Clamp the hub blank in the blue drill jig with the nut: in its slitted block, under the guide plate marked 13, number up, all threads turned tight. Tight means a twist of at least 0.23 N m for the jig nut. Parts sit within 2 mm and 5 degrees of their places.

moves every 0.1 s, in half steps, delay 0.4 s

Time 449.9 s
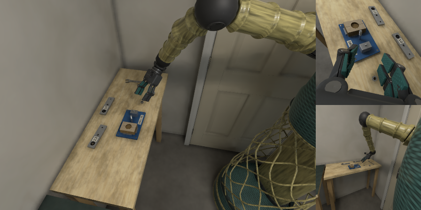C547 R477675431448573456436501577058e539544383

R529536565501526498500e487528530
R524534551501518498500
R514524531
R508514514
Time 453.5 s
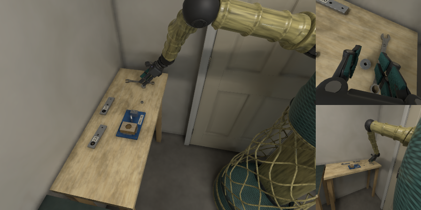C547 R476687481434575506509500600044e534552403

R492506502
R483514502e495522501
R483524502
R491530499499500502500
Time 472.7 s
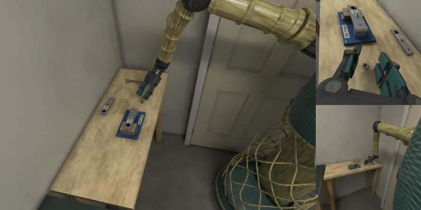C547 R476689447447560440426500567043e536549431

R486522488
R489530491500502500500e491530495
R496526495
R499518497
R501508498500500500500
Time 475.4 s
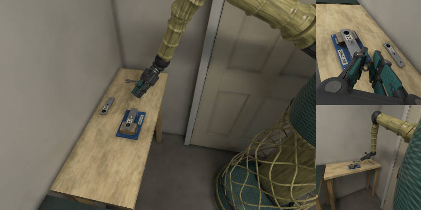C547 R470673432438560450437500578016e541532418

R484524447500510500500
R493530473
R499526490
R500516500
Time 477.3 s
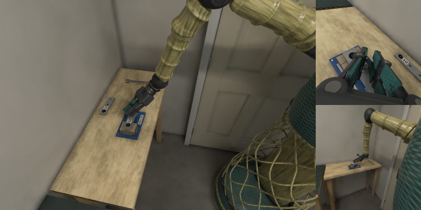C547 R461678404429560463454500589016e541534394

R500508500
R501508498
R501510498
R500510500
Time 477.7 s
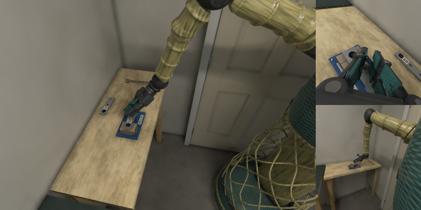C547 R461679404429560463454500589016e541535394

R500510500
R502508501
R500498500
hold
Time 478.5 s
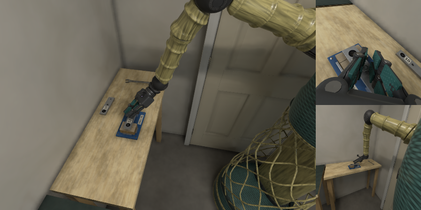C547 R461682404429560463454501589016e540537395

R502498501502500501514
hold
hold
hold
R501500498502498497500
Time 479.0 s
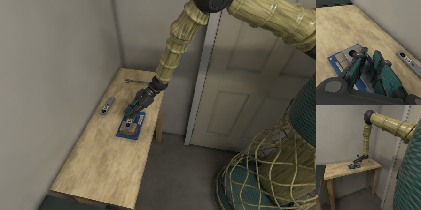C547 R461682404429560463454500589016e540537395

R500500500506494490500
R499500497510490483500
R501500498513486478500
R499498497515484474500
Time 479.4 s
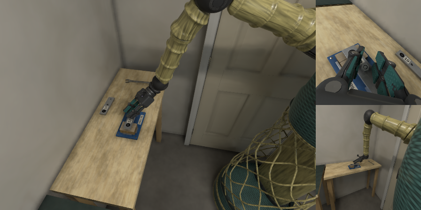C547 R461682404429560463454500589030e540537394

R500500500517484475500e507484504
R500500500517484475500
R501502498519484476500
R499500497519482479500
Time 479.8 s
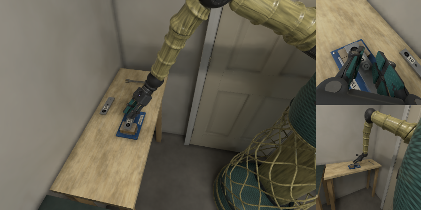C547 R461682403441572463446500584030e541534395

R501502498520482477500
R502502501520484477500
R503504499522484478500
R503506499522484478500
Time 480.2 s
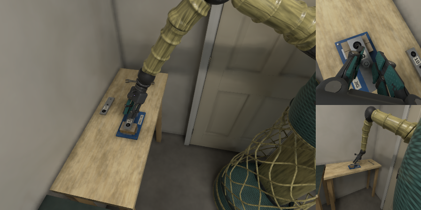C547 R461683403460586467436500577030e542532395

R503506499523484481500
R503506499523482481500
R503506499524482482500
R500506500522486485500
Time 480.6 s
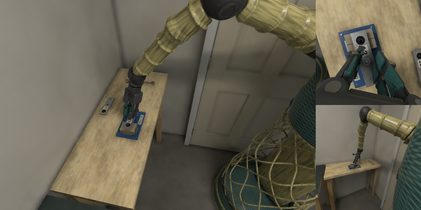C547 R461683403479595477427500568030e543537381

R500504500519488488500
R502502501512478491497e503526474
R502500501506458497500
R502502501502434501500
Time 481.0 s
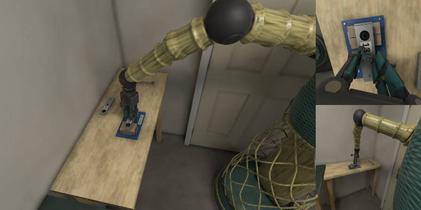C547 R462685403495600493419500558030e544547366

R500500500500412500500
R500498500500400500500e492474537
R498498499500398500500
R501498498500396500500
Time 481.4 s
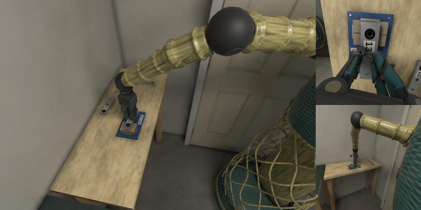C547 R462685404500600500407500536027e545552360

R501498498500394500500e492472549
R500498500500396500500
R500500500500396500500
R498498499500396500500e494480554
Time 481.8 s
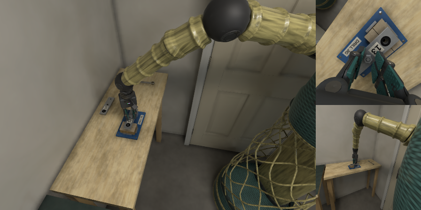C547 R462685404500600501407500463027e543546368

R500498500500396500500
R501498498500396500500
R500496500500396500500
R502500501500396500500e495490553
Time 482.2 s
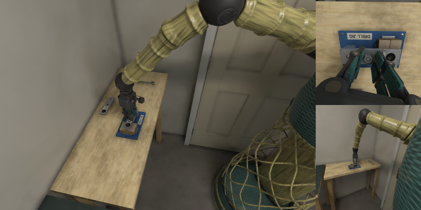C547 R462685404500600500453500412027e541540380

R500500500500396500500
R499498497500396500500
R501498498500396500500
R502498501500396500500
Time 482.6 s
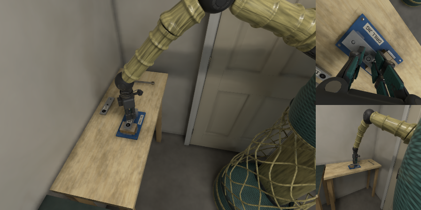C547 R462685404500600500539500408027e540537392

R500500500500396500500
R500500500500396500500
R501500498500396500500
R500498500499398502500
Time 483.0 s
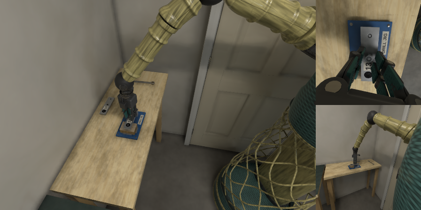C547 R462685404500600500593500464027e539535405

R500498500499398502500e500510556
R502498501500396500500
R501500498502396501500
R501500498502406501500
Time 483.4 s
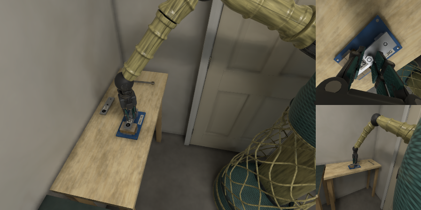C547 R462685404500600500595499532027e539536419

R501498498500424500500
R500498500500450500500
R500500500500478500500
hold
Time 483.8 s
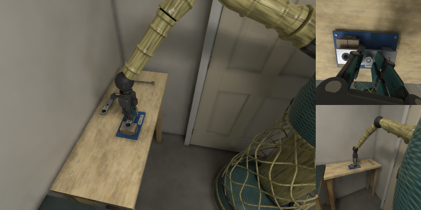C547 R462685404500600500535500594027e539539431

hold
R501498498500500500473
hold
hold
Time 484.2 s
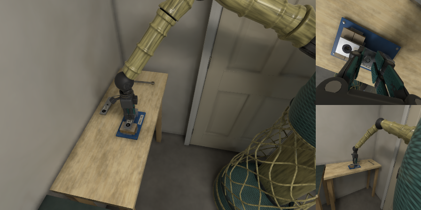C547 R462685404500600500505500600027e539541437

hold
hold
hold
hold
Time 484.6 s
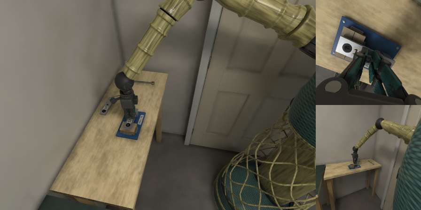C547 R462685404501600500505500600015e539541437

hold
R497498498499528502500
R497498498499558502500
R497498498500582500500
R497500498500600500500
R497500498499608502500
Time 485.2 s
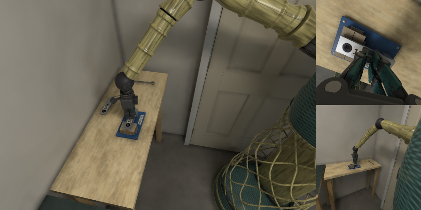C547 R462685404501600500507500600012e539542437

R497500498500612500500
R497500498500612500500e500486428
R497500498500610500500
R497500498502610501500
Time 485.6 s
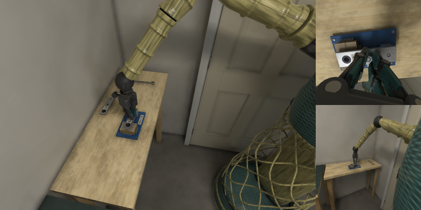C547 R462685404501600500566500575012e539539429

R497500498502610501500
R497500498500610500500
R498500499500612500500
R498500499500612500500e504508426
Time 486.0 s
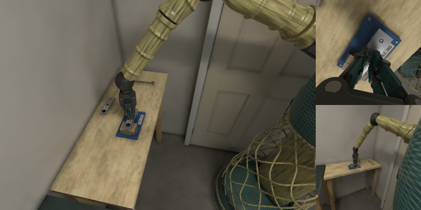C547 R462685404500600500600500502012e539536416

R498500499500612500500
R497500498500610500500
R498500499500610500500
R498500499500610500500
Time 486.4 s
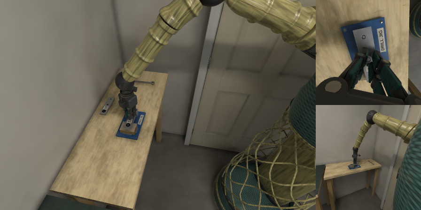C547 R462685404500600500569500427012e540535403

R498502499500610500500
R498502499500610500500
R498502499500610500500e508530435
R498502499500610500500
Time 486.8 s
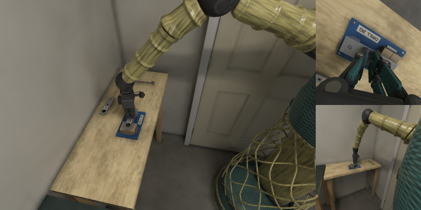C547 R462685404500600500493500400012e541538388

R498502499500612500500
R500502500500610500500
R500502500500610500500
R500502500500610500500e509538449
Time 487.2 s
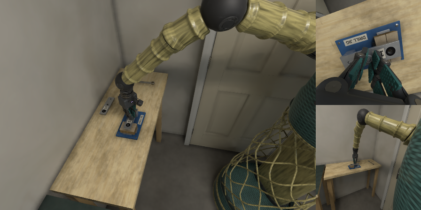C547 R462685404500600500422500438012e542542375

R500502500500610500500
R500502500500610500500
R500502500500610500500
R500502500500608500500e506532469
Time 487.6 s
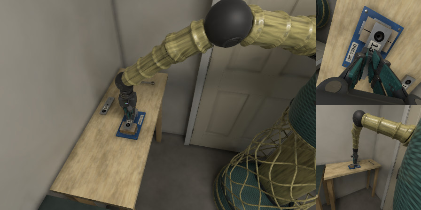C547 R462685404500600500400500506012e544548365

R500502500500604500500
R500502500500590500500e500508496
R500502500500570500500
R500502500500542500500
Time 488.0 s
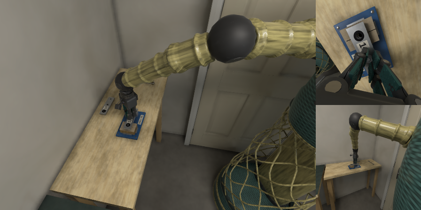C547 R462685404500600500444500583012e546555357

R500502500500516500500
hold
hold
R502502501500500500515
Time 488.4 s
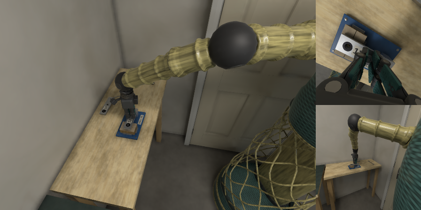C547 R462685404500600500502500600012e546558354

R502502501500494500500
R502502501500472500500e493478524
R500498500500446500500e489460542
R500496500500420500500
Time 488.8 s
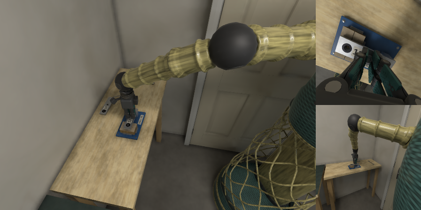C547 R462685404500600500505500600012e546559353

R500498500500400500500
R501498498500392500500
R501498498500392500500
R500498500500392500500
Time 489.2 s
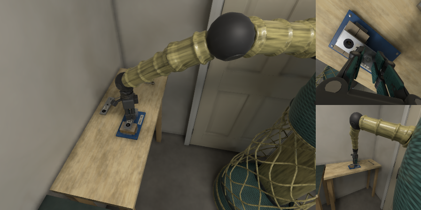C547 R462686404500600500476500597027e545554358

R500498500500392500500e492476546
R500498500500392500500
R501500498500390500500
R500498500500390500500
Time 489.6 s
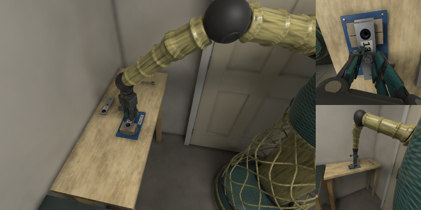C547 R462685404500600500413500550027e543547367

R500498500500392500500
R500500500500392500500
R500498500500392500500
R501498498500390500500
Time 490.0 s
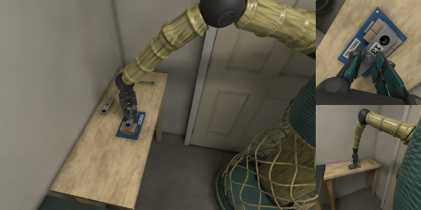C547 R462686404500600500402500480027e542541379

R501498498500392500500
R500498500500392500500e497494554
R500498500500392500500
R501500498502392501500
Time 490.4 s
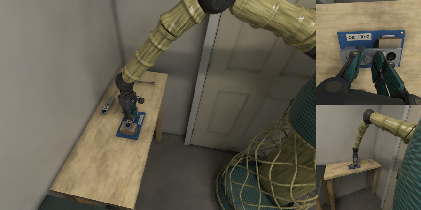C547 R462685404500600500449500414027e540537392

R500500500502390501500
R500500500500392500500
R500498500500392500500
R500498500500392500500
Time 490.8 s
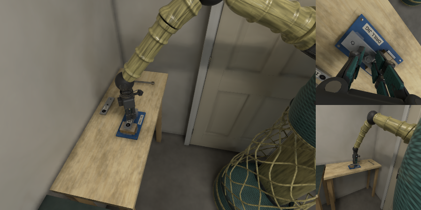C547 R462685404500600500538500408027e539535405

R501500498500392500500
R503500499500392500500
R502498501500390500500
R500498500500392500500
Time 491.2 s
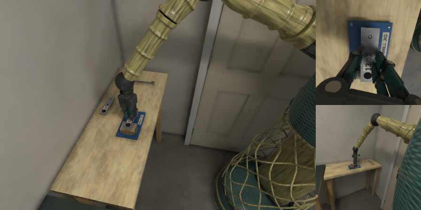C547 R462685404500600500590500457027e539536418

R500500500500392500500
R501500498499392502500
R501500498499394502500
R500498500500412500500
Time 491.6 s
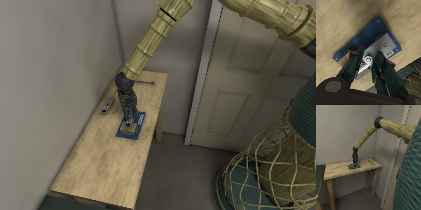C547 R462685404500600500588499547027e539540432

R500498500500434500500
R501500498500462500500
hold
hold
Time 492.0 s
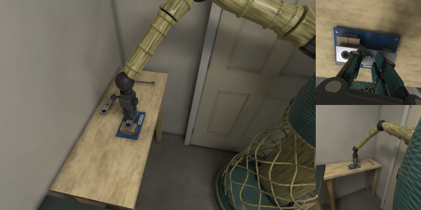C547 R462685404500600500528500596027e540545444

R501498498500500500473
hold
hold
hold
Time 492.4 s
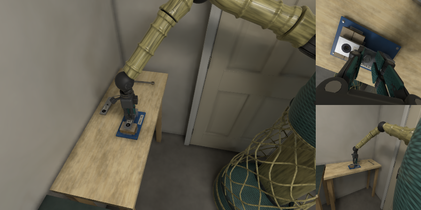C547 R462686404500600500505500600027e540547448

R497498501500506500500
R497500501500528500500
R498500499502554501500
R498500499502582501500
